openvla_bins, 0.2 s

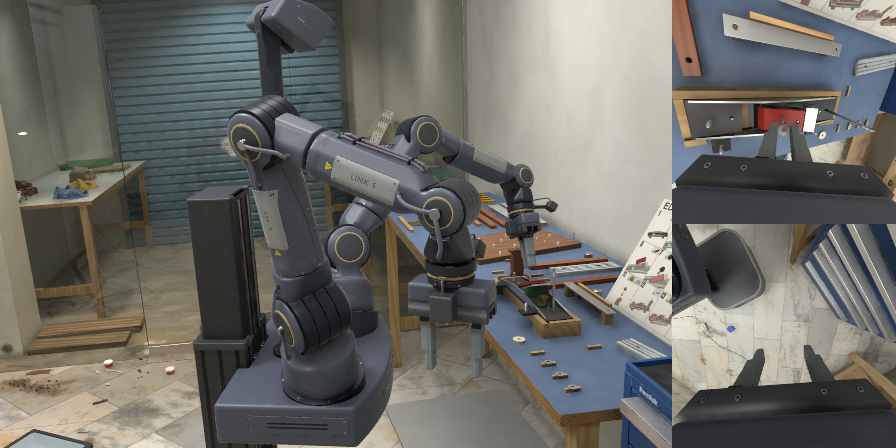R 164 194 890, 7 97 23, 88 5 -48, 55. L 499 100 1643, 10 98 -19, 6 -20 -98, 17. Base. Camera 1499, -6 -97 -24

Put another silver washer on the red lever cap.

128 128 128 128 128 128 128 129 131 128 128 128 128 0 128 128 128
